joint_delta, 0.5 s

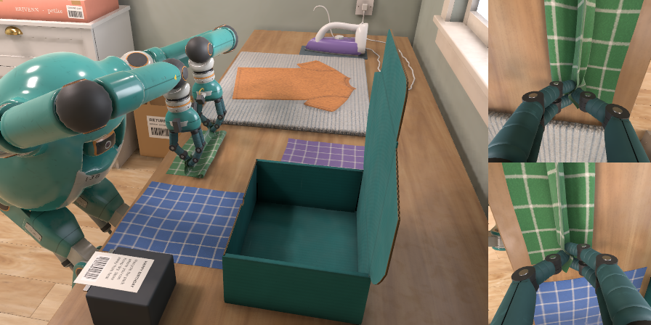R joints 149 45 -87 114 105 -79 87, 421 30 799, 12 4 -99, 97 21 13, 0, tips 0 -8 145, 12 1 146, -12 2 146. L joints 106 91 -42 143 -75 99 -87, 380 231 795, 13 3 -99, -97 -21 -14, 0, tips 0 10 145, 12 0 146, -12 -1 147. Torso joints 227. Base. Camera 953 -783 1382, -36 77 -53, 91 42 0

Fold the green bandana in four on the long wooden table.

R500488513406530461422500t500530481i500476485m500476486 L518481504412514540435500t500470481i500524485m500524485
